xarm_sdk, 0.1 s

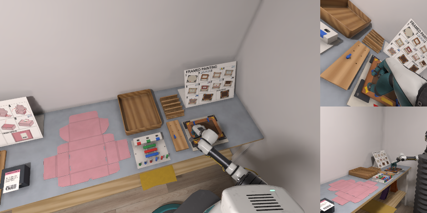R 398 -432 74, 1 0 -100, 90 -43 1, 13, tips 15 27 124, 15 67 126, 7 44 74, -10 41 66, -21 39 60. Base. Camera 126 200 1292, 40 -41 -82, -65 -76 6
arm.set_servo_cartesian([397.5, -432.2, 73.9, 179.6, -0.2, 64.6])
arm.set_gripper_position(116)
arm.move_thumb(15.0, 26.9, 124.3)
arm.move_index(15.4, 66.6, 125.8)
arm.move_middle(6.6, 43.6, 74.1)
arm.move_ring(-9.7, 40.5, 65.9)
arm.move_little(-21.0, 39.4, 59.9)
base.move(0.0, 0.0, 0.0)

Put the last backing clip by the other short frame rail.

arm.set_servo_cartesian([415.7, -414.5, 72.7, 179.1, 0.3, 46.1])
arm.move_thumb(15.1, 26.2, 124.3)
arm.move_index(15.3, 66.3, 125.8)
arm.move_middle(6.5, 43.6, 74.1)
arm.move_ring(-9.7, 40.6, 65.6)
arm.move_little(-20.8, 39.4, 60.1)
base.move(0.0, 0.2, 0.0)
